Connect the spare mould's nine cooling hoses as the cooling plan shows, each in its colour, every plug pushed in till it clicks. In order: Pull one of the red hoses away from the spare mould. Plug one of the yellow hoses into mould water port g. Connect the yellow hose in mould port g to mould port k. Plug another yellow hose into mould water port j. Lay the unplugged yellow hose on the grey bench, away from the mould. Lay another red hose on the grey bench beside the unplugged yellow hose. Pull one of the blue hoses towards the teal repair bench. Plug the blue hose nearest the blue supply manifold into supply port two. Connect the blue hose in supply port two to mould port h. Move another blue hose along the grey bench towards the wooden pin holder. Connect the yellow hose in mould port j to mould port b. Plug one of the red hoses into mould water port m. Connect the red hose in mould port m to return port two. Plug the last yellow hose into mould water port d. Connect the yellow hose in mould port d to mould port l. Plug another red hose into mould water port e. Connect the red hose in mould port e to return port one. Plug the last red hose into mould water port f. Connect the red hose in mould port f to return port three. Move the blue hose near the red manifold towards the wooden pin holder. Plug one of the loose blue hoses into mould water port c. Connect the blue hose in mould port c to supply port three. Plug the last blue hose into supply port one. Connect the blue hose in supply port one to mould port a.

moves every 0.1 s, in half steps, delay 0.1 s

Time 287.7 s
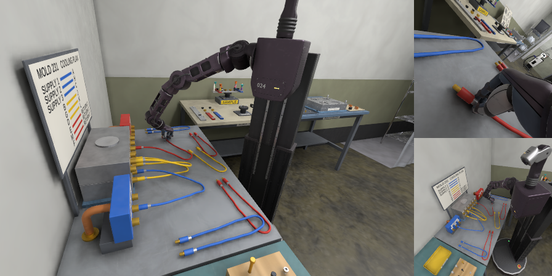C526 R447640524500600509576494565006t512524606i520542605m505542606r492533555l482533549e470545498

Rl501500498
R506504500m500487492r500500498
R506500500r500500498l500500498
R506484500500500500500r500500498l500500498
R504464500r500500498
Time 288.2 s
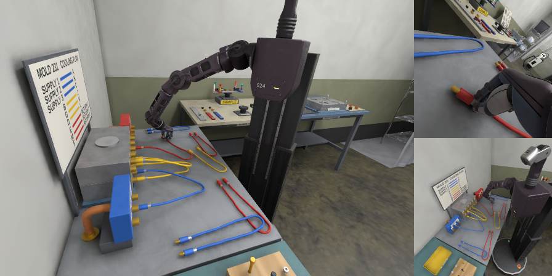C526 R447640524500600509576494565004t512525606i522540605m504542606r492533552l483533546e470545498

R500440500497496503500t503531488i494489495m499488493r500500498l500500498
R494428500493490505500t504533486i494488494m499487492r500500498l500501498
R477438501491470504500
R455456501487452501500r499501499
R444476500488444498500l500501499
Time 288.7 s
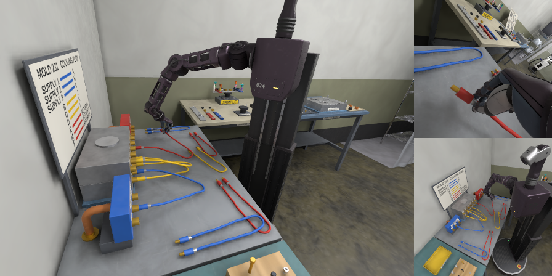C526 R444626525496600504568499573004t513525606i523541605m507543606r492533549l482534544e467527509

R441490499490440498500t502526491i495489495m498489494r500501499
R445494497492438497500t502529490i494488495r500501499
R453494496492440497500t503531488i493488495m499487493r500501499
R460496497493440499500t505534486i493488494m502487492
R464498496496440500500t504530489i494490496m502489494r500501500
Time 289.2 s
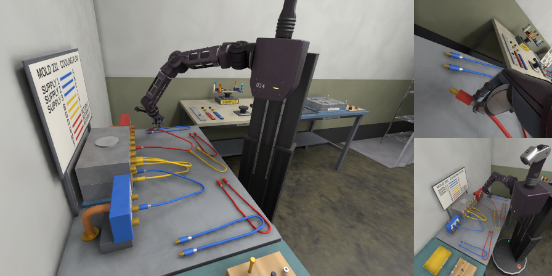C526 R429623524500600494521506598003t511525606i522539605m502542606r492535547l482535543e468525510

R470498495496440500500t502523492i496492496m501491495l500500501
R473498492496440500500t501517495i496493497m499493497r500500501l500500502
R469500489498446501500r500500503l500499503
R466500486498454501500
R470502484498472501500t501520494i496492497m499493496r500500502
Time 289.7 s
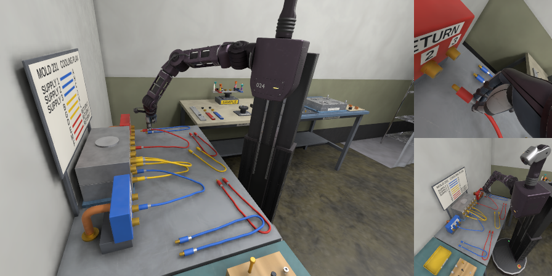C526 R420623523506599491467510594005t513525606i522542605m506542606r492535549l482535544e468524512

R479502485t501521494i496491497m499492496
R489500489t501523493
Rt501519495i496493497m500494497r500500499l500500499
Rt501519495i497494498
hold
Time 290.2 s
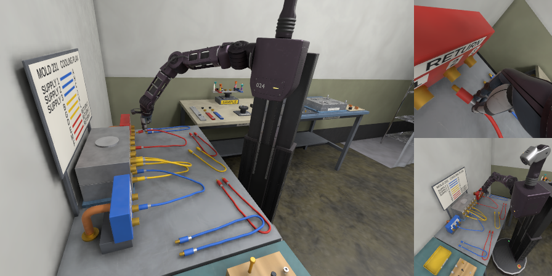C526 R415623520507599491456511589004t513524607i522540605m505541606r492535550l482534546e467526510

hold
hold
R502494504
R499490507
R498486510
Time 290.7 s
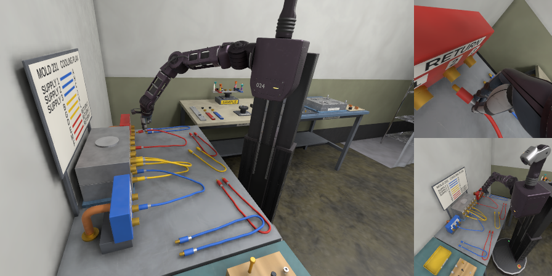C526 R415623521506599491456511589005t513524607i522540605m506541606r492535549l482534545e467525510

R499486509
hold
R502496499
hold
hold
hold
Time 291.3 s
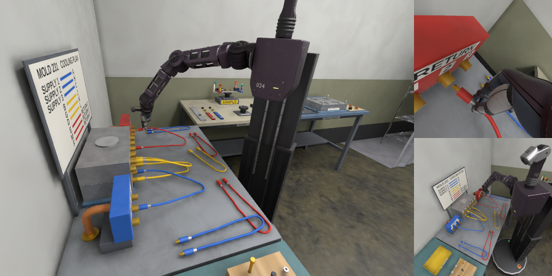C526 R414621522506599491456511589005t513524607i522540605m506541606r492535549l482534545e468524511

hold
hold
R504498498
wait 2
R501498497
R498498496
R498498494
R496498495
R494498496
